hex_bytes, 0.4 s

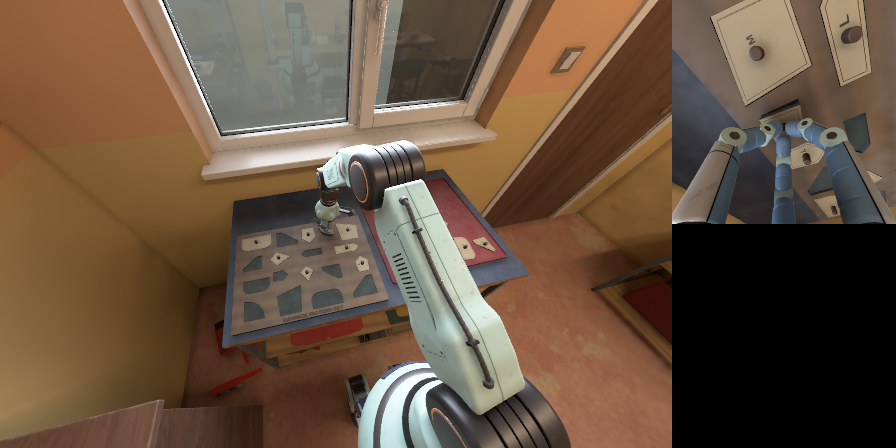R -37 714 551, -7 100 0, -69 -5 -72, 7, tips 0 -11 146, 10 5 146, -11 6 146. Base. Head -13 52. Camera 754, 0 78 62, 100 0 0

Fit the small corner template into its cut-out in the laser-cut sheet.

80880D84D7D77BD76AFFF800800800800800800800800800800800800800800
